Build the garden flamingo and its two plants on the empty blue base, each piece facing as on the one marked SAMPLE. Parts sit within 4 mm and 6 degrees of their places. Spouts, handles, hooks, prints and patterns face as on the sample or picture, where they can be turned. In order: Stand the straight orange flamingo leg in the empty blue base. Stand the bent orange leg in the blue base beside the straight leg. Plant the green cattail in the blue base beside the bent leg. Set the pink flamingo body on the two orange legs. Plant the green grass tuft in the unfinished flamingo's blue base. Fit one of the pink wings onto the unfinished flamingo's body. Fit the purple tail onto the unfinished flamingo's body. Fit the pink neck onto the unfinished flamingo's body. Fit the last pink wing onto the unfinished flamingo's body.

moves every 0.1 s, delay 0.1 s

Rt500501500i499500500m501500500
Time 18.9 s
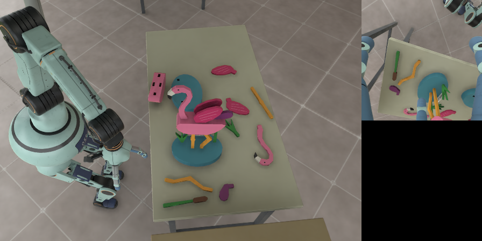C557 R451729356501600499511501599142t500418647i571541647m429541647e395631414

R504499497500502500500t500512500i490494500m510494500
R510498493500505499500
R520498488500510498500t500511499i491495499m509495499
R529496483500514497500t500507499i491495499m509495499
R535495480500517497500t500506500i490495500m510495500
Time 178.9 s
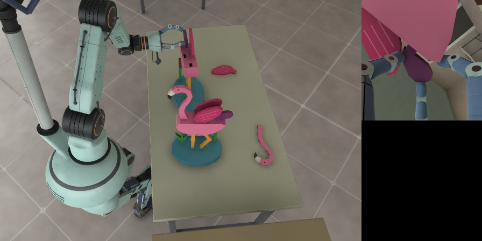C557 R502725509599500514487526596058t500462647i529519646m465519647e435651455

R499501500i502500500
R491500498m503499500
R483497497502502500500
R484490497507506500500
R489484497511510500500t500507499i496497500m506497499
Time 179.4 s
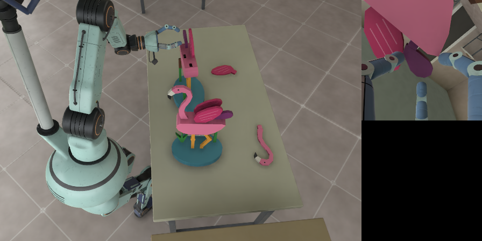C557 R497723508600500510491522597058t500462647i531519646m468518647e432650455

R492482497513512500500t500513499i491494500m511494499
R494482497514513500500t500513500i491494501m511494500
R496483498514513500500t500502500i499499500m502499500
R497483499514513500500t500506498i493495497m507495497
R497484500513514500500t500503499i497498499m503498499
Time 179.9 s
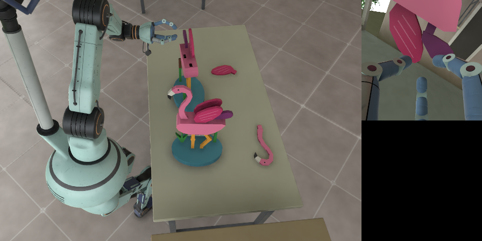C557 R494713506599500486514496599037t500474646i523514646m478513646e429650456

R498485502513514500500t500509498i491495497m509495497
R500485503512514500500t500510496i488493495m512493495
R503485504511514499500t500500501i500500501m500500501
R507485505511515498500t500495502i504503503m495503503
R510486505510516498500i507504504
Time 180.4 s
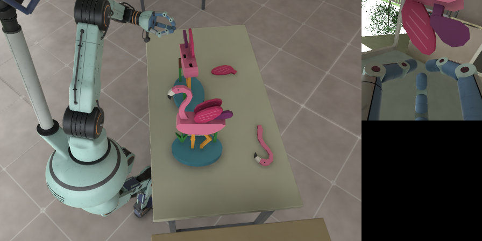C557 R495705507591505460540474588022t500480645i516510645m484509645e430654460

R512488504510516499500
R513490504510515499500
R514493502511514500500
R513495501512514501500
R510497500513513502500
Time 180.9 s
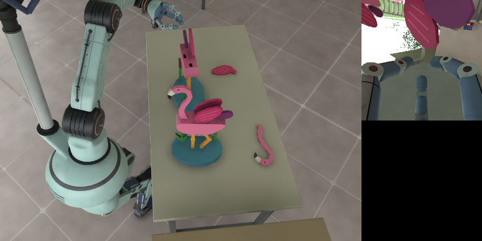C557 R501700507576516437563458565029t500477646i520511646m481511646e436663466

R507499500514511502500
R505501499515510503500
R503502499516510504500
R502503500515509504500
R501504501515509505500
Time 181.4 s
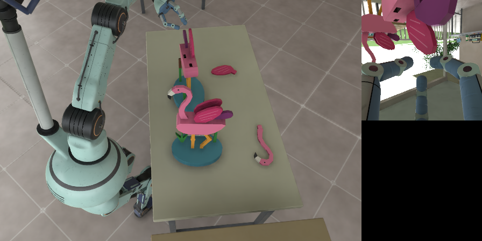C557 R503701507561539431576447538029t500477646i520511646m480511646e440666468

R501504502515509505500
R501505502515509505500
R501505502516510505500
R501505502515510506500
R503506502514511506500
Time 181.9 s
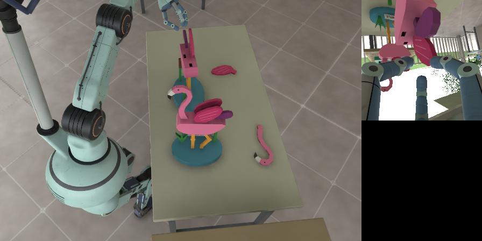C557 R503705508544563437585448507029t500477646i520511646m480511646e444667467

R504506502514511506500
R504506502514511506500
R504506501514511506500
R506508501513511505500
R507509500511510505500
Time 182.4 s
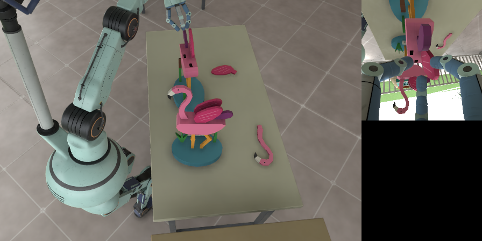C557 R505709509525582449588458476029t500477646i520511646m480511646e450669465

R506513496507506504500
R504514493
R502509494
hold
hold
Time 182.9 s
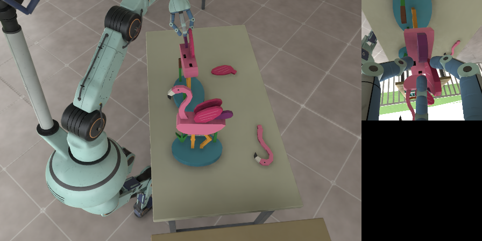C557 R507714507520586453588463469029t500477646i520511646m480511646e452666462

hold
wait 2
R501505497500501499500
R502511494500501498500
R502512493
R502510494
